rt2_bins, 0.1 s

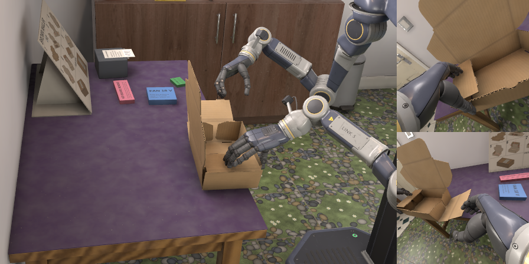R 471 -255 102, 4 77 -64, 100 -5 0, 61, tips 15 9 124, 21 85 125, 4 84 125, -12 85 122, -28 87 109. L 541 112 75, 30 -7 -95, -95 -5 -29, 96, tips 15 8 124, 21 -102 125, 4 -103 125, -12 -102 121, -28 -101 104. Base. Camera 968 1250 876, -21 -83 -51, -98 21 7

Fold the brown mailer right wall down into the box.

0 128 123 123 127 127 128 94 128 128 128 128 128 128 128 128 128 128 128 128 128 128 128 128 128 128 128 128 128 41 128 128 128 128 128 128 128 128 128 128 128 128 128 128 128 128 128 128
